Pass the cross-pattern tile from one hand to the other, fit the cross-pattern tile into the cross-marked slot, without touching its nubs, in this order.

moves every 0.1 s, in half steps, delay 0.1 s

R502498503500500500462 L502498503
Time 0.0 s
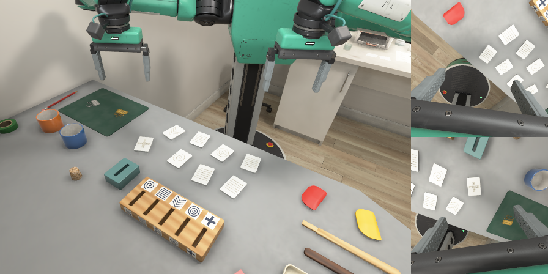C541 R448581403500600500400500497110e406545483 L553571378500600501400500497110e639537408

R505510504500502500500
R510528508500504500500
R515554512500506500500
R523578516500510500500
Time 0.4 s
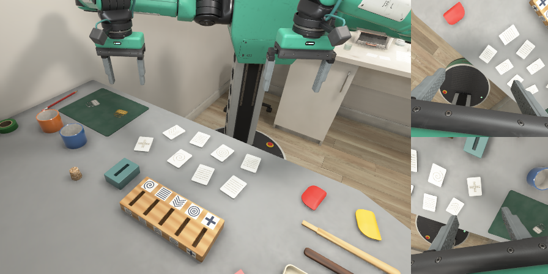C541 R449585403500600501400500499072e406546483 L553571378500600501400500497110e639537408

R527598518498512501500
R524610518498510501500
R520616515499508498500
R514616510499506498500
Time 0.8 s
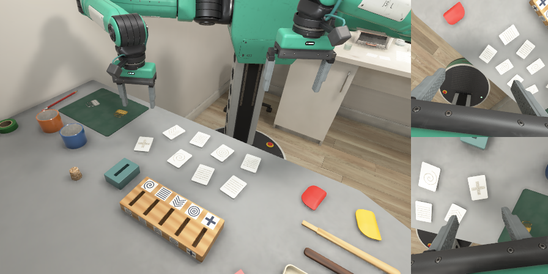C541 R454608406499600500400499507072e406550485 L553571378500600501400500497110e639537408

R507608507e506504484
R505596504
R504572502
R502552503
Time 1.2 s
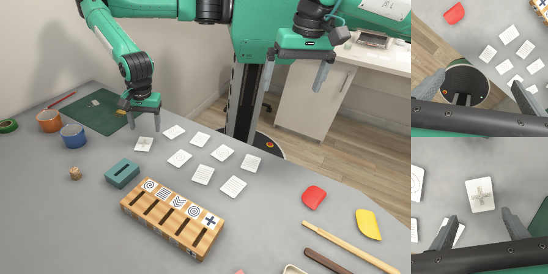C541 R455630407500600500400500509072e406551483 L553571378500600501400500497110e639537408

R501528502
R501510502
hold
hold
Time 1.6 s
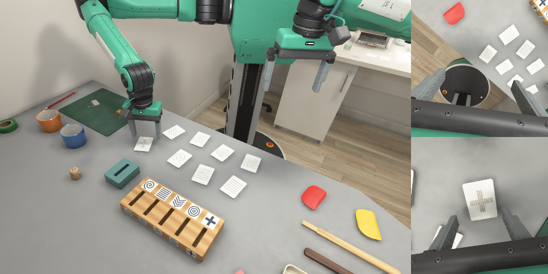C541 R455636407500600500400500509072e406552481 L553571378500600501400500497110e639537408

hold
hold
R502496503
R502494503
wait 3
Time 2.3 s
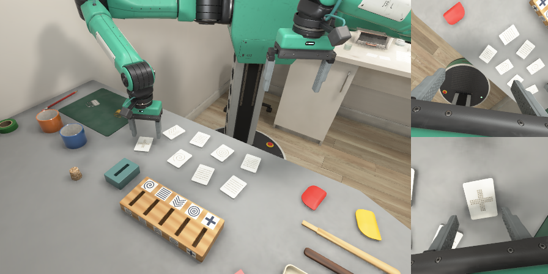C541 R455636407500600500400500509072e406552481 L553571378500600501400500497110e639537408

R498504501
R494510499
R492514498
R493518500500498500500
R497518499
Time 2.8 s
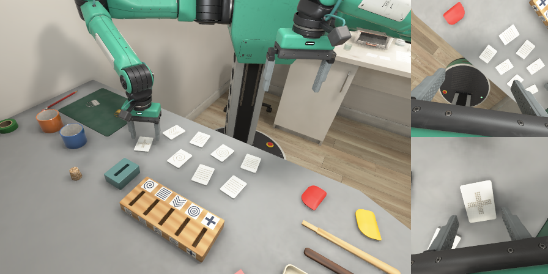C541 R454638407500600500400500509072e406552481 L553571378500600501400500497110e639537408

R500514500
hold
hold
R504498502500500500460
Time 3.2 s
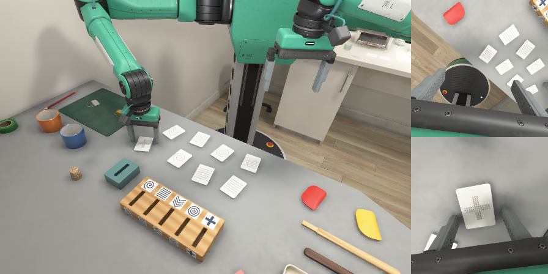C541 R453641407500600500400500508072e407553480 L553571378500600501400500497110e639537408

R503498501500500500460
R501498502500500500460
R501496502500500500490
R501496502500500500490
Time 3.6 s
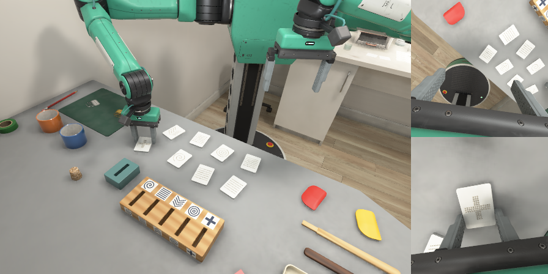C541 R453642407500600500400500508049e407553479 L553571378500600501400500497110e639537408

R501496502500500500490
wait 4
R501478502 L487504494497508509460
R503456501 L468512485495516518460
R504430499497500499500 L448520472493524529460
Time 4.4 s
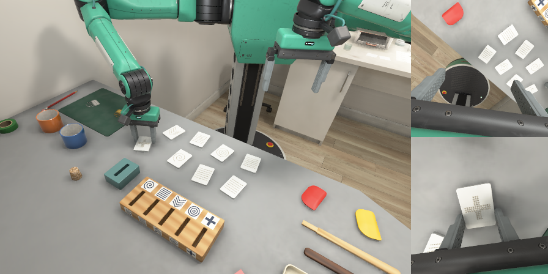C541 R453640407500600500400500508049e407553480 L552572378498600500400498499109e639538408

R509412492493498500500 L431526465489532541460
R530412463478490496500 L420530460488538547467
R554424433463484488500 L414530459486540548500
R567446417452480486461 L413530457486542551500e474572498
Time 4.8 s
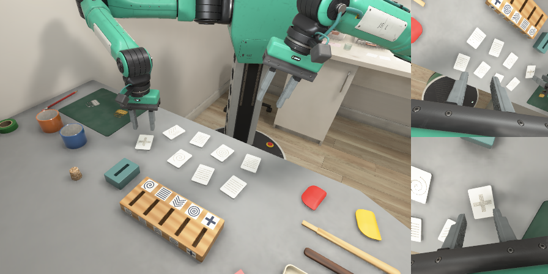C541 R456623403502600492400502505039e406552484 L538577370471596498407472522036e637549407

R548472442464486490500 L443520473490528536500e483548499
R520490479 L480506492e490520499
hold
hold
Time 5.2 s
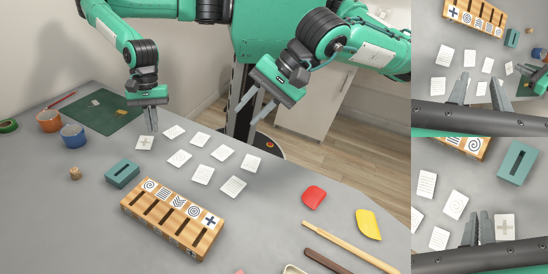C541 R465616391510595470401509494000e406551482 L526582364449586500422453542036e634559407

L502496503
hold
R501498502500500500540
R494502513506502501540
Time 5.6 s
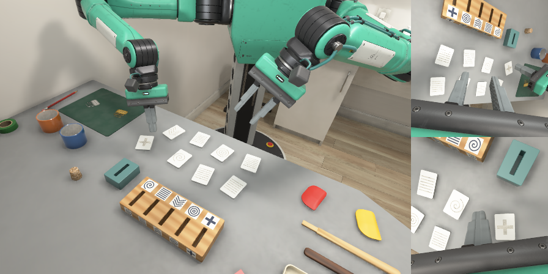C541 R465616391510595470401509494000e406552482 L526582364449586499422453542036e634559407

R483508533515504504540
R467520558528508510540
R454534582541512514528
R456554575537512512500
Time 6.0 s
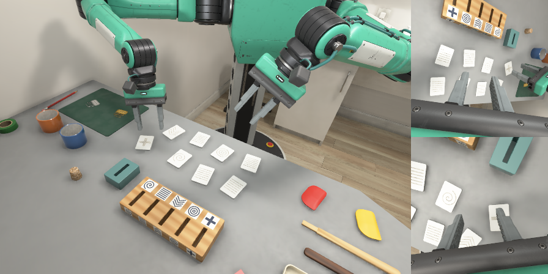C541 R461619398506598481400506498065e406552484 L526582364449586499422453542036e634559407

R473572549524508508500
R488570525
R498554508504500502500
R502530503
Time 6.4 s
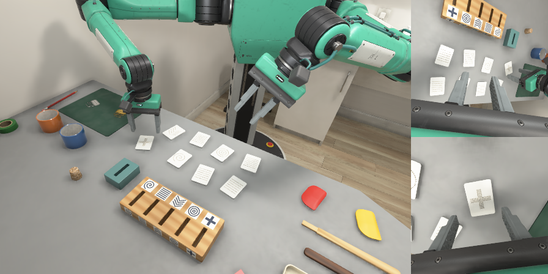C541 R455633409500600499400500505072e406554484 L526582364449586499422453542036e634559407

R501512502500500500500
hold
hold
hold
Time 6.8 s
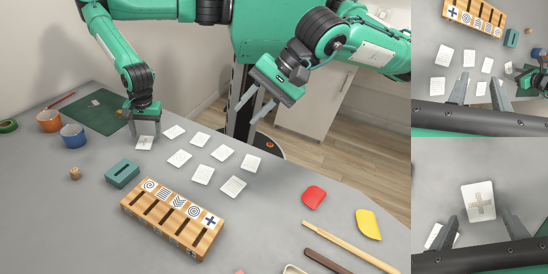C541 R454637409500600500400500504072e406554483 L526582365449586499422453542036e634559407

R499504503
R497512502
R497518502
R498516501
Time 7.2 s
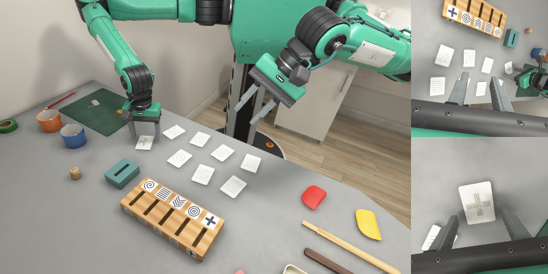C541 R454639409500600500400500504072e406555483 L526582364449586499422453542036e634559407

R501508502
hold
hold
R501498502500500500460
R501498502500500500460
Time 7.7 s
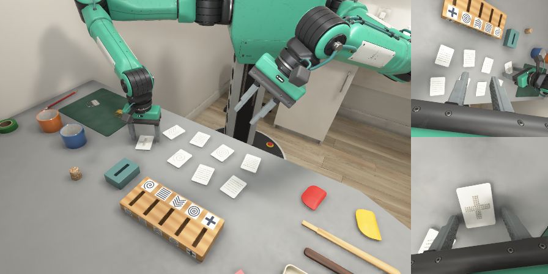C541 R454641409500600500400500504072e406555482 L526582364449586499422453542036e634559407

R501498502500500500460
R501498502500500500490
R503498501500500500490
R503498501500500500490
hold
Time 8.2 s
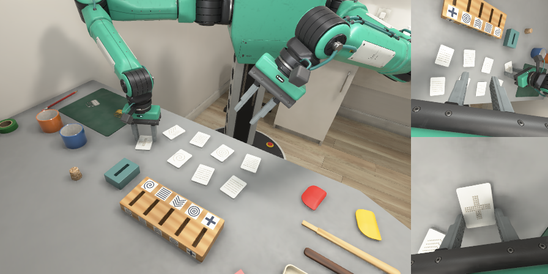C541 R454641409500600500400500504049e406555482 L526582364449586499422453542036e634559407

hold
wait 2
R502474503 L497500502500502507500
R501448502 L491502501502504513500
R508418494496498501500 L487506502503508522500
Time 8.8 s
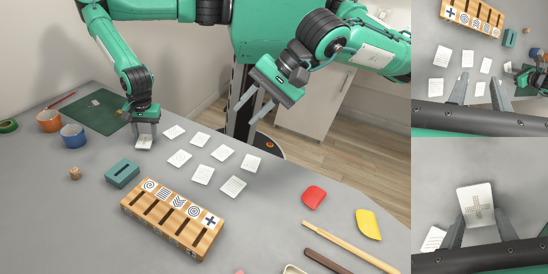C541 R454638409500600500400500504049e406555483 L525582364446584500424451542036e634560407

R520398484491494497500 L481508501503510529500
R548400460478486493500 L476512500503512537500
R577414436468476488500e509478470 L471514500503514541500
R596432421459472486500e510474454 L469516501506516544500
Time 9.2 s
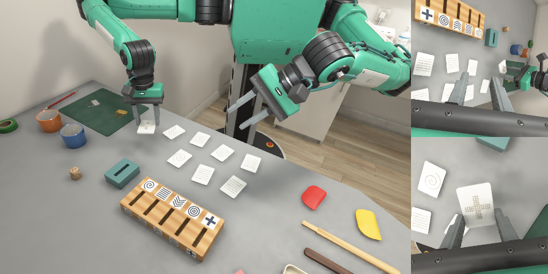C541 R461618402504599488400504496049e406553485 L520584364428569507441434546036e635570408

R602444415456470484500 L468514502506516544500
R601452418456470484500 L463516506503512537500
R594456425458472485500 L458518506502508528500
R576464442465478487500 L461516510501504516500
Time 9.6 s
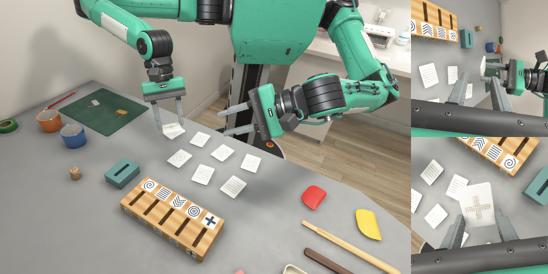C541 R482607384520590462404509473049e408549475 L512588364413546517467419549036e630586411

R554476462474484491500 L471512510
R528486481487492494500 L486504507
R511494495
hold
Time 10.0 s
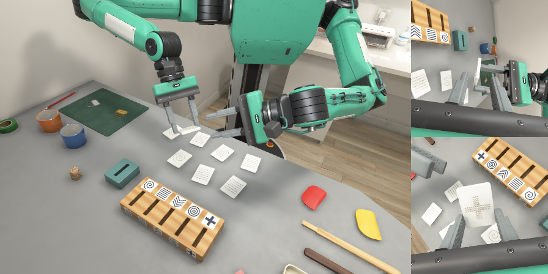C541 R491603376529582451408510462049e410548469 L506590365411542519472417549036e625591413

hold
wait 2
L502496503
R499500503 L503494505
hold
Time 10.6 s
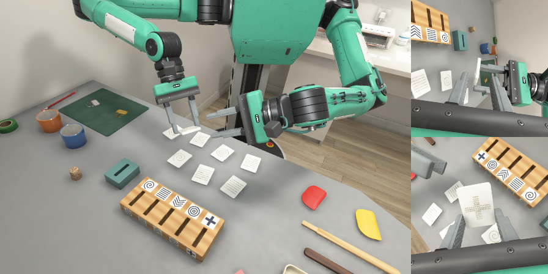C541 R491603376529582451408510462049e410548468 L506590365411542518471417549036e625591413

hold
hold
L494508506
L485516510
L473522513499500503500
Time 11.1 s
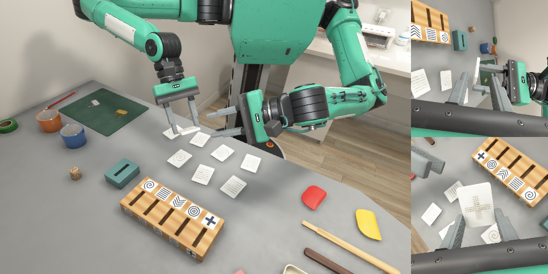C541 R491603376529582451408510462049e410548469 L506591366411542518471417549036e625591413

L466520513e473506503
Re502492496 L472516512
L481508508
L492504506
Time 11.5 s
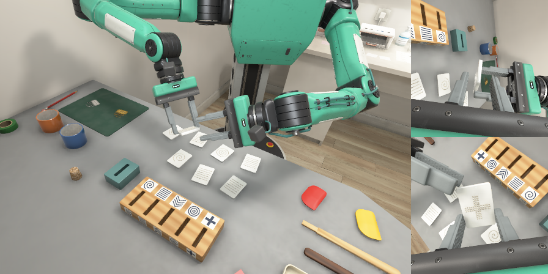C541 R491603376529582451408510462049e410548469 L499595368411541518472417549036e621593414

hold
hold
L501496502500500500464
hold
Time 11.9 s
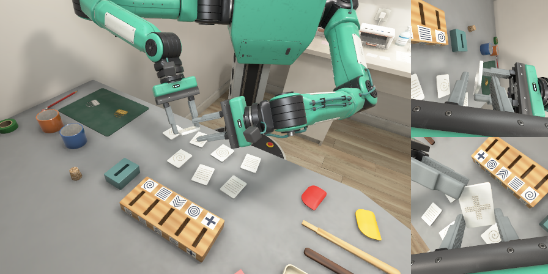C541 R491603376529582451408510462049e410547469 L498596368411541518472417549036e619593414

hold
hold
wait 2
R503496501500500500531
hold
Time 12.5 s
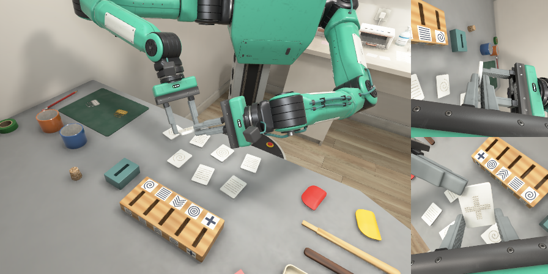C541 R491603376529582451408510462049e410547469 L498596368411541518472417549006e619593414

hold
R502498503
R498490508
R492474517
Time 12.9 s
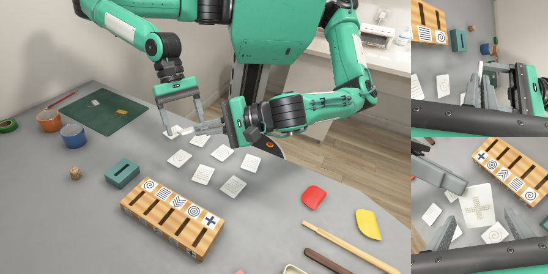C541 R491603376529582451408510462080e410547468 L498596368411541518472417549006e619593414

R486454526
R480438535
R478434532499498503500 L502498496496498498500
R482444517 L503498483491494494500
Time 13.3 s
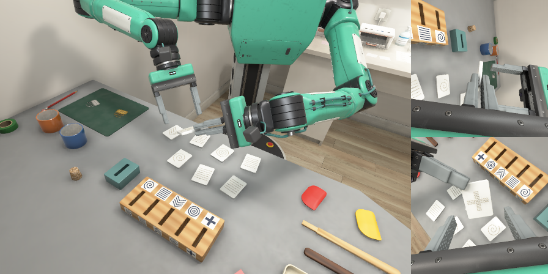C541 R488594381529582451408510462080e408547475 L498596368411541518472417549006e619593414

R488464503501498502500 L505500465482488488500
R496484501 L508502447473482482500
L510502436467478476500
L510500428464476471500
